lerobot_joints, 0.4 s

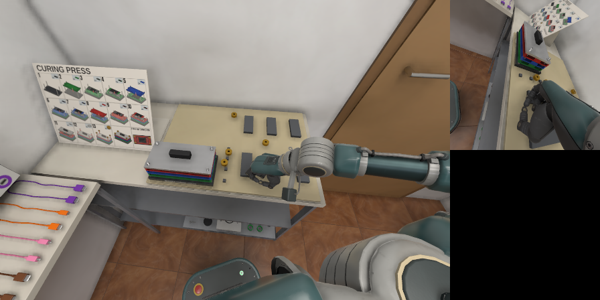R joints 89 92 -116 140 60 -40 16, 332 -210 49, -5 -3 -100, 75 65 -6, 3, tips 18 33 107, 19 59 108, 7 44 67, -10 41 60, -22 41 54. Torso joints 612. Base. Head -17 53. Camera 120 -27 575, 57 -17 -80, -29 -96 0
{"j1.pos": 88.7, "j2.pos": 91.6, "j3.pos": -116.1, "j4.pos": 139.7, "j5.pos": 59.6, "j6.pos": -39.7, "j7.pos": 15.7, "grip.pos": 3, "thumb_x.pos": 17.7, "thumb_y.pos": 33.1, "thumb_z.pos": 106.5, "index_x.pos": 18.7, "index_y.pos": 58.6, "index_z.pos": 107.9, "middle_x.pos": 6.8, "middle_y.pos": 44.0, "middle_z.pos": 67.0, "ring_x.pos": -9.8, "ring_y.pos": 41.4, "ring_z.pos": 59.6, "little_x.pos": -21.7, "little_y.pos": 40.8, "little_z.pos": 54.0, "t1.pos": 611.9, "forward.pos": 0.0, "left.pos": 0.0, "turn_left.pos": 0.0, "pan.pos": -17.1, "tilt.pos": 53.3}

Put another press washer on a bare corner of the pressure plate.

{"j1.pos": 96.3, "j2.pos": 64.4, "j3.pos": -109.7, "j4.pos": 132.7, "j5.pos": 74.5, "j6.pos": -54.2, "j7.pos": 19.4, "grip.pos": 0, "thumb_x.pos": 17.7, "thumb_y.pos": 35.5, "thumb_z.pos": 105.1, "index_x.pos": 18.6, "index_y.pos": 54.4, "index_z.pos": 106.6, "middle_x.pos": 6.8, "middle_y.pos": 44.0, "middle_z.pos": 67.5, "ring_x.pos": -9.9, "ring_y.pos": 41.6, "ring_z.pos": 59.5, "little_x.pos": -21.5, "little_y.pos": 40.8, "little_z.pos": 54.6, "t1.pos": 613.1, "forward.pos": 0.1, "left.pos": 0.0, "turn_left.pos": 0.0, "pan.pos": -17.0, "tilt.pos": 53.3}
